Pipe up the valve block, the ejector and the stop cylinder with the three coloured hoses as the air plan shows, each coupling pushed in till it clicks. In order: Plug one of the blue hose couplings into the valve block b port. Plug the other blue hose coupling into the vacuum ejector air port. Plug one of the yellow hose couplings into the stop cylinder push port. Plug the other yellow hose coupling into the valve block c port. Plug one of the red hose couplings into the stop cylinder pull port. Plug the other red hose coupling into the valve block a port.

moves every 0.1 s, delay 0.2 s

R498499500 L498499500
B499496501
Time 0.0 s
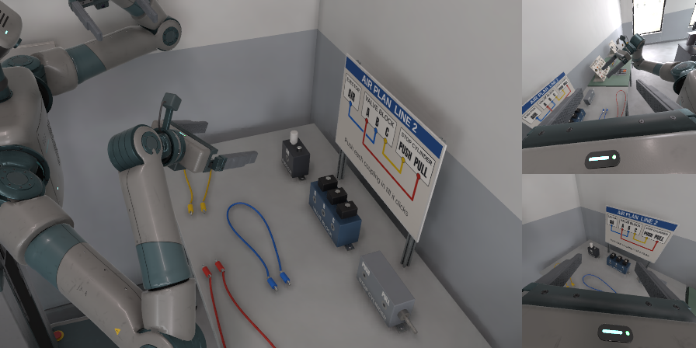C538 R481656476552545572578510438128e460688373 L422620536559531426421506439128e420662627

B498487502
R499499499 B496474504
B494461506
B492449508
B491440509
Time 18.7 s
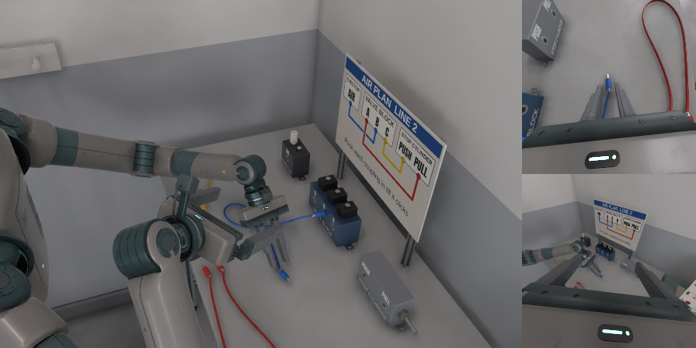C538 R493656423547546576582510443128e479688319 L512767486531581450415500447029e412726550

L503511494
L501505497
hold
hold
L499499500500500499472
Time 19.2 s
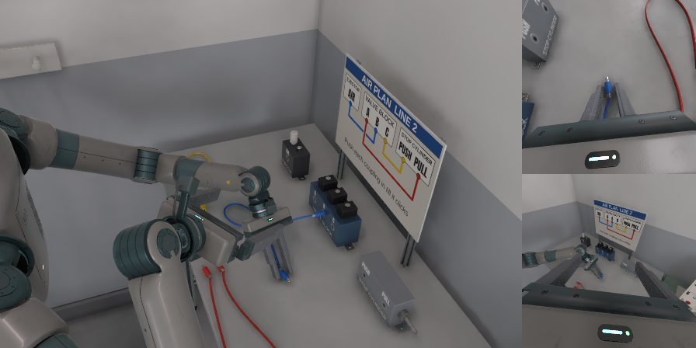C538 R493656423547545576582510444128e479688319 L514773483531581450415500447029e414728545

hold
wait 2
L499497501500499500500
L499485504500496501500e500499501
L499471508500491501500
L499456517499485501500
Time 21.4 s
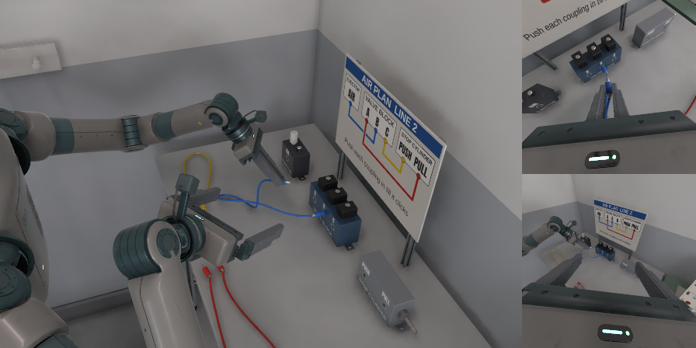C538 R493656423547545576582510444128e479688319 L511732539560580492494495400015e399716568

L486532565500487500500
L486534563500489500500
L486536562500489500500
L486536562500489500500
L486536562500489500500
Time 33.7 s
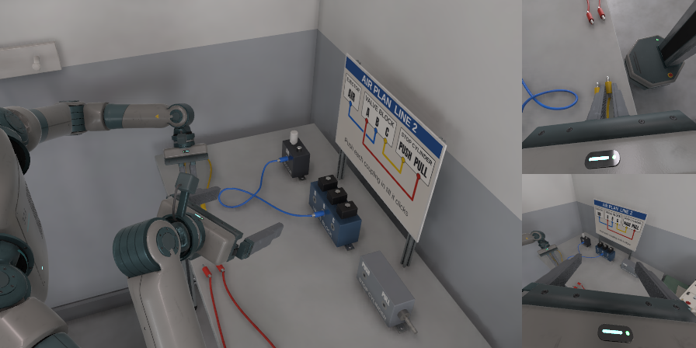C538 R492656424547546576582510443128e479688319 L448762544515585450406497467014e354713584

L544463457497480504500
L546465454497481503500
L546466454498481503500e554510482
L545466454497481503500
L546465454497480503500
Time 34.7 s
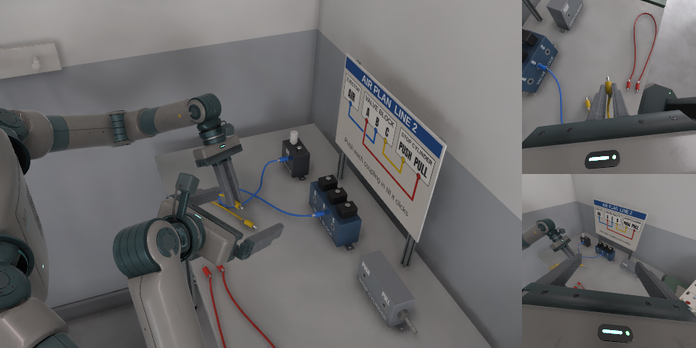C538 R493656423547546576582510443128e479688319 L485733509532584456437485424014e395716571

L545466455496480501500
L546466455496480501500e555488459
L546465455496480501500
L545466455496481501500
L545465456496481500500
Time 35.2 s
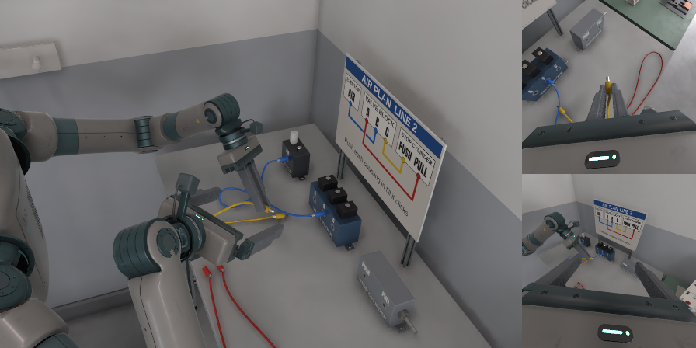C538 R493656423547546576582510443128e479687319 L504719491541583462460478411014e418711556

L545465456497481500500
L545465457496481500500
L545466456496480500500
L546470456496480499500
L547477458496479499500e533478444
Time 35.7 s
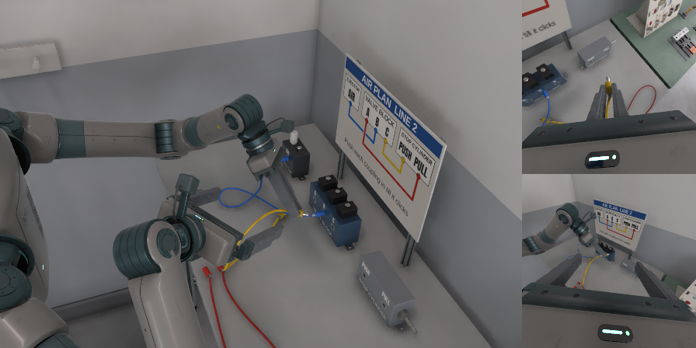C538 R493656423547546576582510443128e479687319 L522707475548582468483474405014e434703542

L545499465496479499500
L540523475496480499500
L529547488496484498500
L519561501497489498500
L510568509498492498500
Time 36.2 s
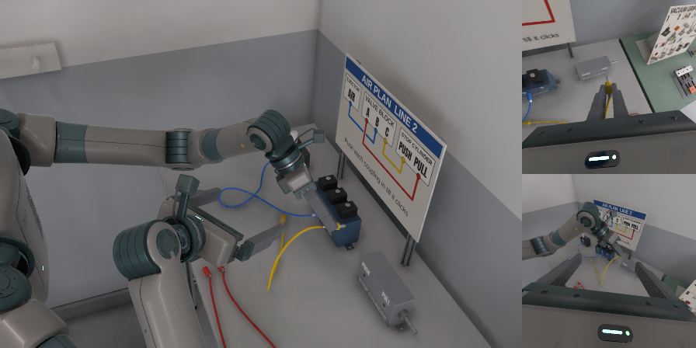C538 R493656423547545576582510443128e479687319 L540705460555581479510468406014e447695521

L507570513499494499500
L505571512499494499500
L506571512499494499500
L505571511499494499500
L506569512499494500500
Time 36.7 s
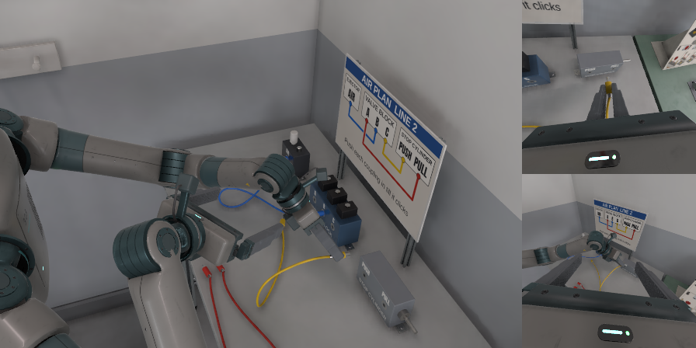C538 R493656423547546576582510443128e479687319 L545733463559579483520466408014e442710519

L510561513498493499500
L514551513498492499500
L517536512498492499500
L517522510499493499500
L512510507
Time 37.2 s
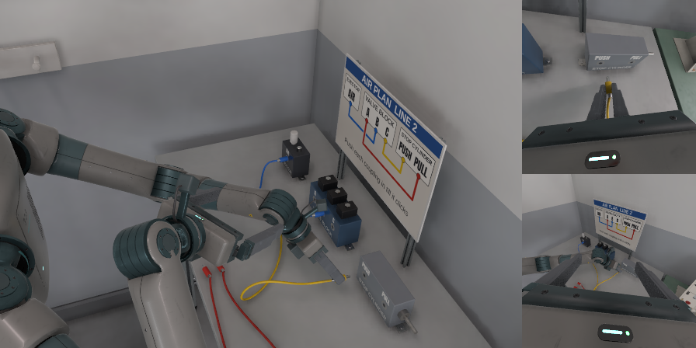C538 R493656423547546576582510443128e479687319 L550759468561579487529463411014e435722517

hold
hold
L499499501
hold
hold
L506498503
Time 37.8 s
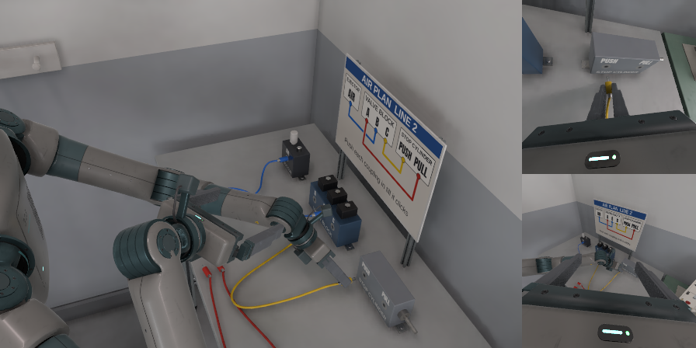C538 R493656423547545576582510443128e479687319 L554763470562578490533463413014e436722513

L512497506
L516496508499499499500
L515496508
L512497506
L511498506
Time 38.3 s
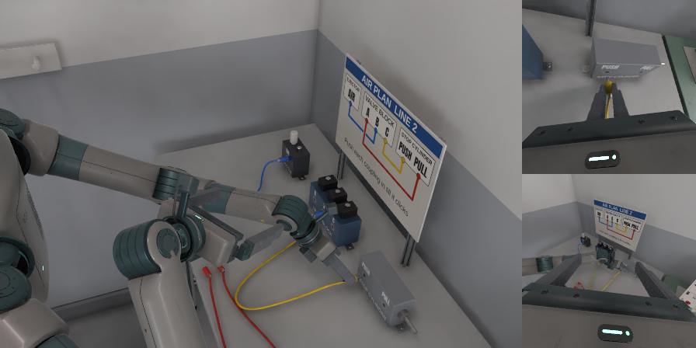C538 R493656423547545576582510443128e479687319 L558763472562578490533462413014e438720512

L511498505
L511498506
L513499507
L513499507
hold
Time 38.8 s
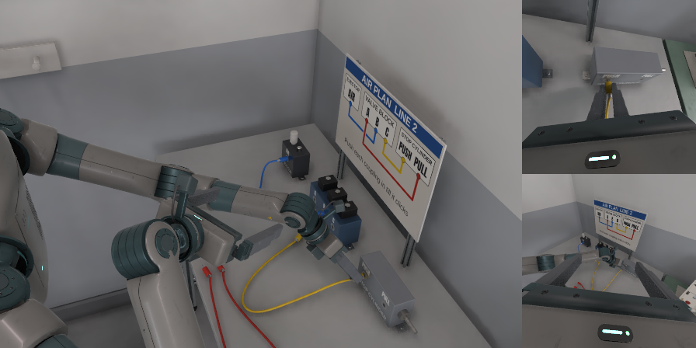C538 R492656423547545576582510443128e479687319 L562762473561578489533462414014e441716510

hold
hold
hold
L503499503
L498499501
L497499500
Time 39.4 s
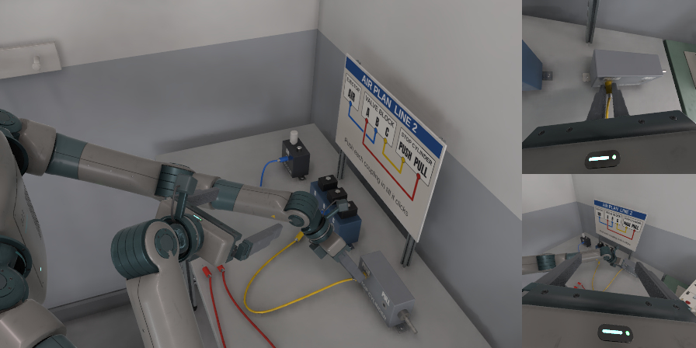C538 R492656423547545576582510444128e479688319 L564762474561579489533462414014e442714508

hold
hold
hold
hold
hold
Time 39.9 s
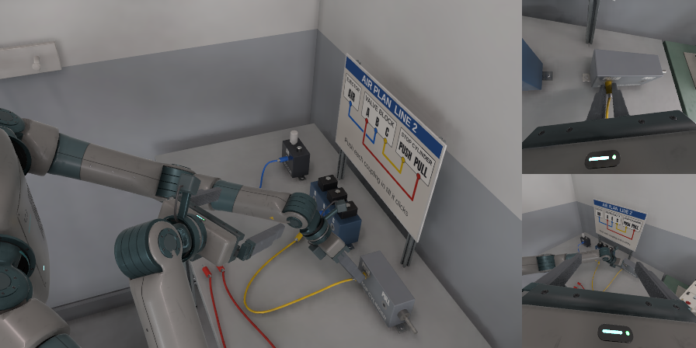C538 R493656423547545576582510444128e479688319 L564762473562578489533462414014e441716510

L498499500500500500514
hold
hold
hold
hold
hold
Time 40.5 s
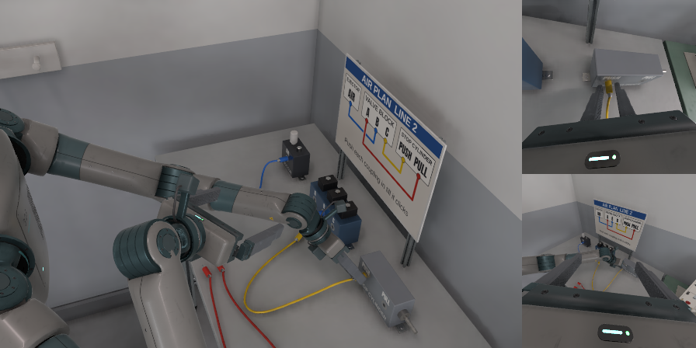C538 R493656423547545576582510444128e479687319 L563763473562578489533462414028e441716510

L493486506503496500500e502493506
L486475511505492501500e504485516
L476465521508486502500e505475529
L466466530510483503500e505469536
L459474539511480504500e503469538
L454484545512479505500e501473534
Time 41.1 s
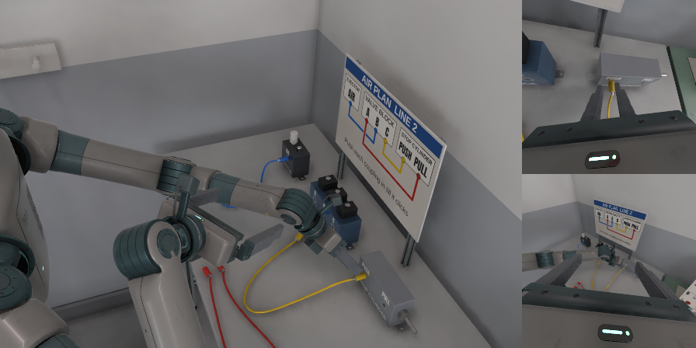C538 R493656423547545576582510444128e479687319 L559755477562579500542467415028e441713514

L452493548511479506500e499476531
L451500550511479507500e498481525
L450507550511479508500e498482522
L450515549511479508500e499480519
L453522545510480508500e499483515
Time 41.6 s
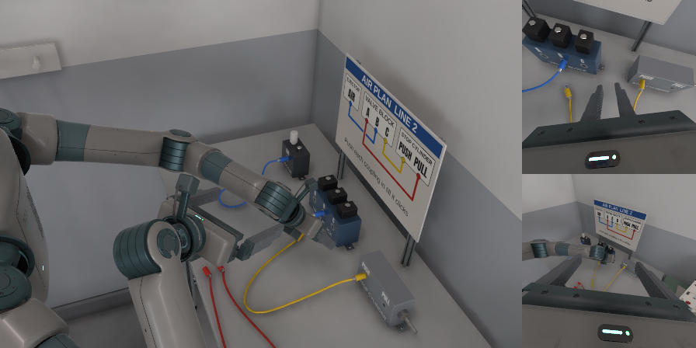C538 R493656423547545576582510444128e479687319 L541750494553580529566483427028e441702529

L459526540508482508500e500486510
L468525531506486507500e501489505
L477520522504490505500e501494502
L486512512
L492506506
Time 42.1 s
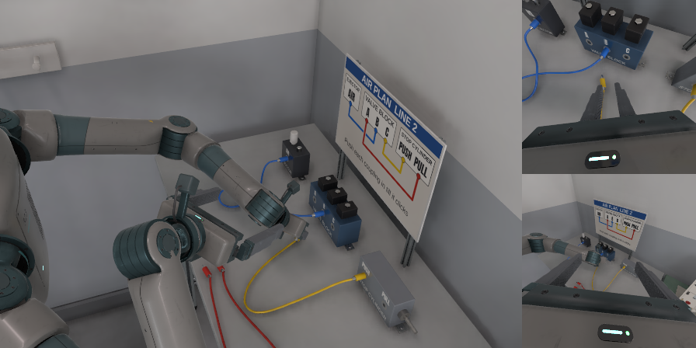C538 R493656423547545576582510444128e479688319 L525760510535580549583498444028e440697536

hold
hold
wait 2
L501507506
L504516511500499500500
L506523515
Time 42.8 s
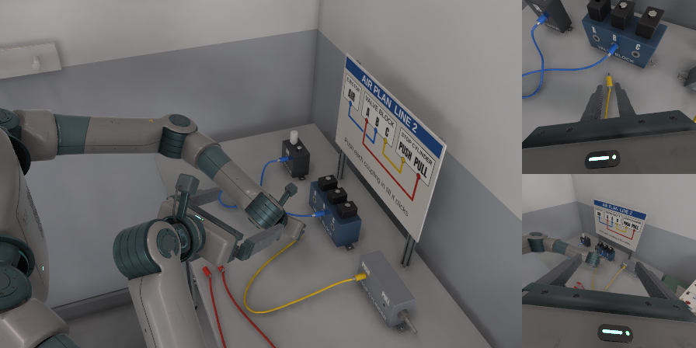C538 R493656423547545576582510443128e479687319 L522762512532580551584500446028e440696537

L508523515
L507520514
L506515512
L503510507
hold
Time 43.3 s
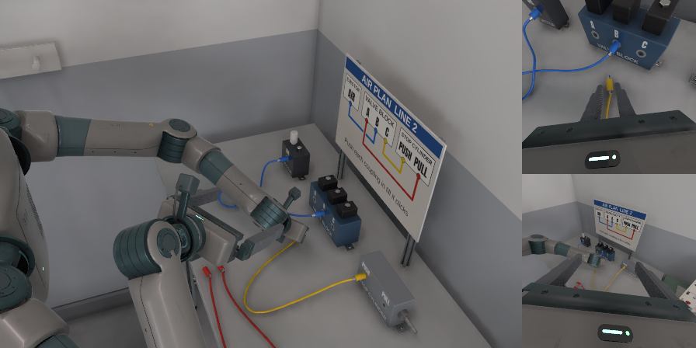C538 R493656423547546576582510443128e479687319 L525771518531580552585501447028e439700536

hold
hold
L499499501
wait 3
L498499501
hold
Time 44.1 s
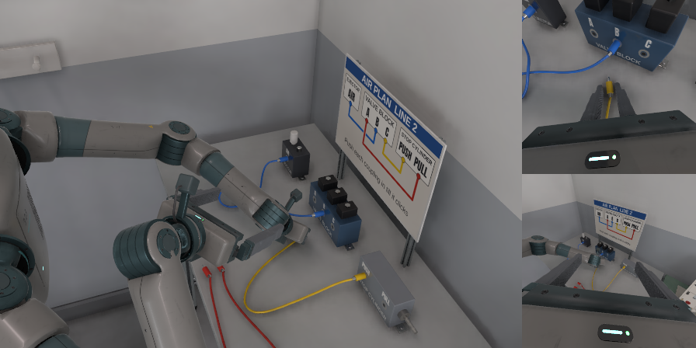C538 R493656423547545576582510443128e479687319 L526773519532580551585500447028e439700535

hold
L499499501
hold
hold
hold
L499499501499500500472
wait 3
L497493498500502499500
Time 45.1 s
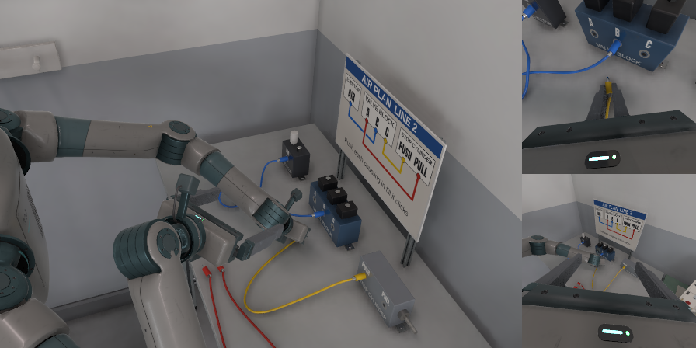C538 R493656423547545576582510444128e479687319 L526773519532580551585500447015e439700536

L494483494499504498500
L491470490498509497500
L489461488497513495500
L490461488496516495500
L493466491495518494500
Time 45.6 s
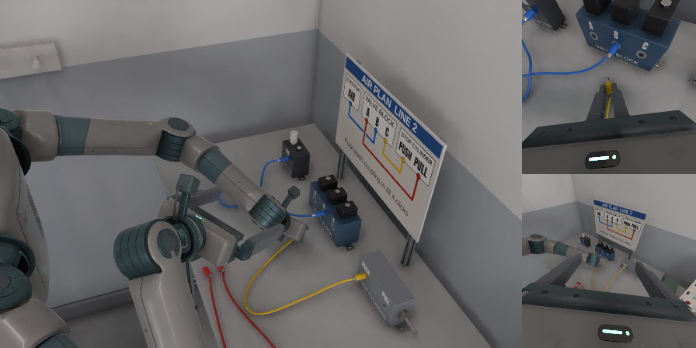C538 R493656423547545576582510444128e479688319 L525767517536580548582498442015e436697542

L498476494494520494500
L504486496493521494500
L510495497493521494500
L515502497492521494500e480501523
L521508499492521494500e484502517
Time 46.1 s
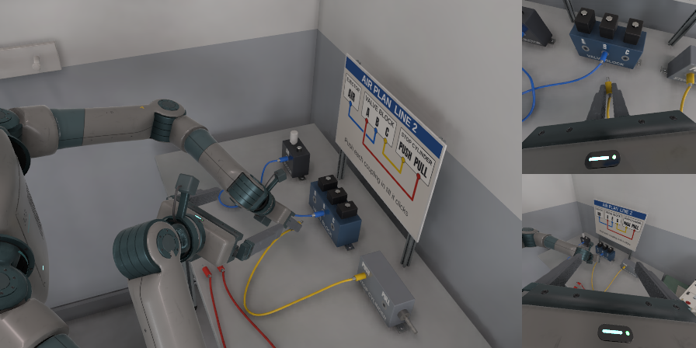C538 R493656423547545576582510444128e479688319 L524757514552579533565488425015e430694553

L526512501492520495500
L527514503493517496500
L524513505495513497500
L518509505497508497500
hold
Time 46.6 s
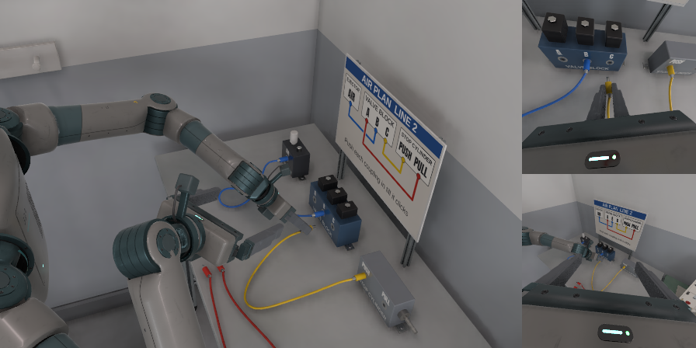C538 R493656423547545576582510444128e479688319 L532760513563577508541476412015e424694560

hold
hold
hold
L506499502
L514499504500501501500
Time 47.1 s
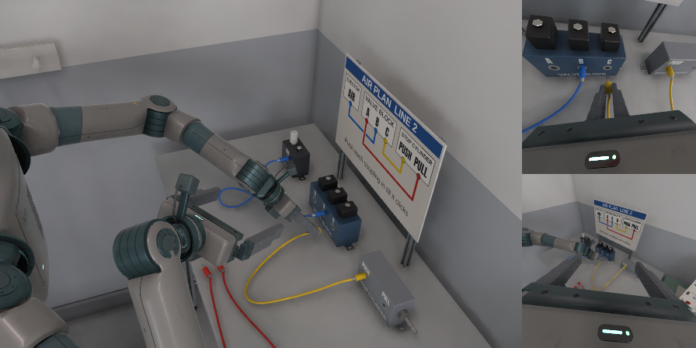C538 R493656423547545576582510444128e479687319 L537762515565576502534472410015e423695560

L517498505
L516498506
L513498505
L512498505
L511498505
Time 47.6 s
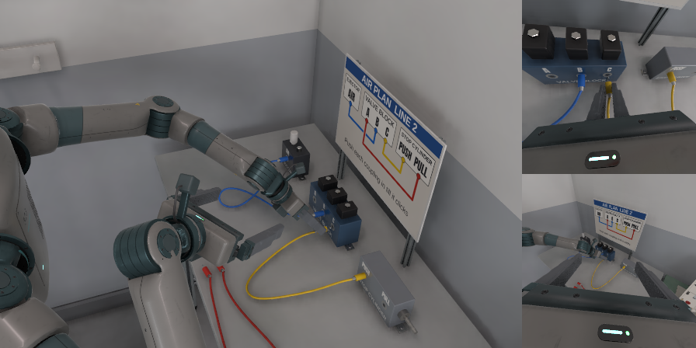C538 R493656423547546576582510443128e479687319 L543762516564576501534473410015e426695557

L511499505
L513499506
L513499506
L512499506
hold
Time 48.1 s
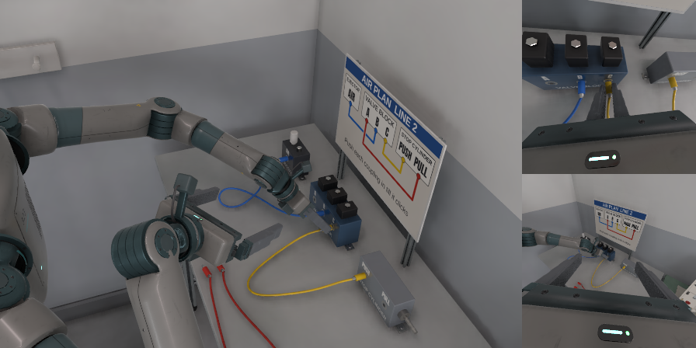C538 R492656423547545576582510444128e479688319 L546762517563577501534473410015e429694554

hold
hold
L503499502e500499500
L498499500e498500503
Le499500502
L498499500
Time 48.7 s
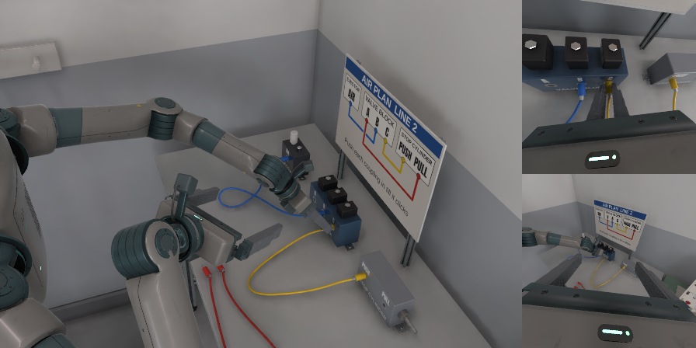C538 R492656423547545576582510444128e479688319 L547762518563577501534473410015e429694554

L498499500
L498499500500500499500
hold
hold
L498499500500500500514
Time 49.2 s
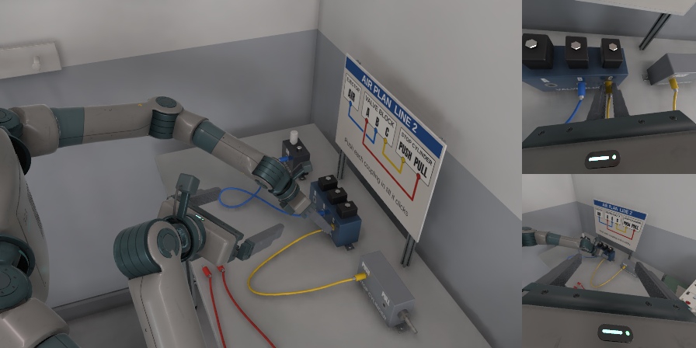C538 R493656423547545576582510443128e479688319 L547762518565576501534473410015e429693555

hold
hold
hold
hold
hold
R496509507499497500460 L494486504502496499500
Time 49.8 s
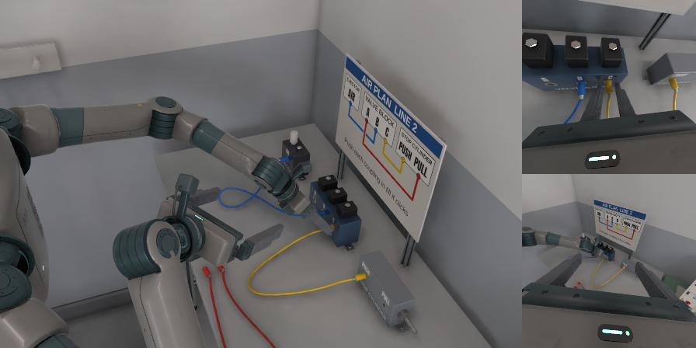C538 R493656423547545576582510443128e479688319 L547762517565576501534473410029e428694555

R494520514497493501460 L487474508504492499532
R491537525495488502460 L475461516505489499500
R489549533493484502500 L465458525505489499500
R487557539491481502500 L457463535504492499500e473480535
R485560541490480502500 L452469541e463482541
R485561541490479502460 L449475545501498500500e457482543
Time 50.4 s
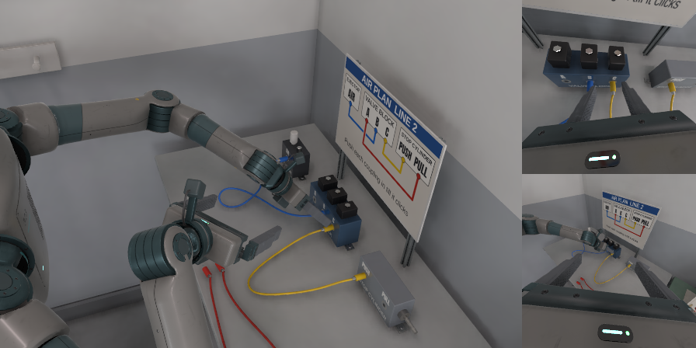C538 R491666429538550578587509452128e479694322 L541753521565575511542477412061e426690560

R485562540491479501460 L447478545e452485542
R486562539491480501460 L447478545e449485540
R486563538491480500460 L447478545e447485537
R487563537490480500460 L447478545e445485534
R487563537490480499479 L448478545500499501500e444484531
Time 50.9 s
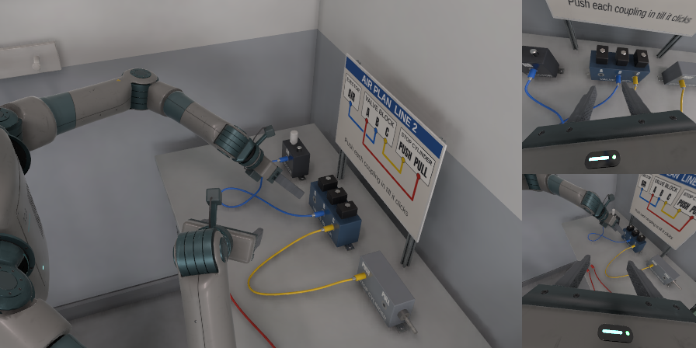C538 R486691446514561578597506478079e478709332 L521742538565574516546478414061e408683577

R488563536491481498500 L448479544e443482528
R488562535491481498500 L450479543
R488563534491482497500 L453480539
R489563533491482497500 L458482535
R489564533492482497500 L465484529
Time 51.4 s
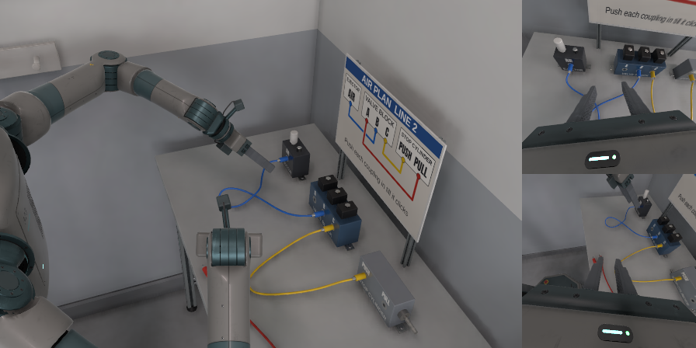C538 R481717461493570571600504506028e478720346 L500733556565575516547478414061e384676590

R491563532492482496500 L471487524
R491561530493483496500 L479490517
R492557528493484496500 L485493512
R493551524494486496500 L490495507
R494544520496489496500 L492496504
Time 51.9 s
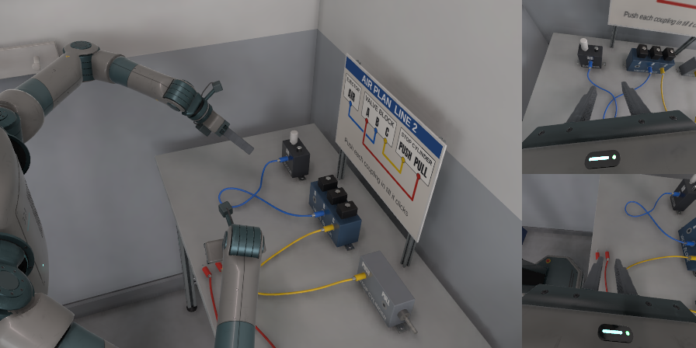C538 R477743475480579558595502531028e477727360 L486727568564575516547478414061e366672594

R496533514497492497500 L494497502
R496523510498494498500
R498512505
hold
L500499499
